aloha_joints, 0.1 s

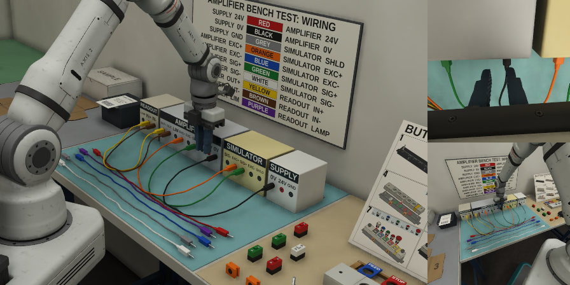R joints 17 38 100 -1 41 8, 590 -162 81, 2 -1 -100, -41 -91 0, 20. Torso joints 539. Base. Camera -719 -658 700, 86 31 -40, 35 -94 4
[0.294, 0.655, 1.752, -0.009, 0.717, 0.135, 0.18, 0.539, 0.000, 0.000, 0.000]

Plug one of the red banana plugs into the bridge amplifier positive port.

[0.233, 0.618, 1.795, -0.008, 0.713, 0.046, 0.21, 0.539, 0.000, 0.000, 0.000]
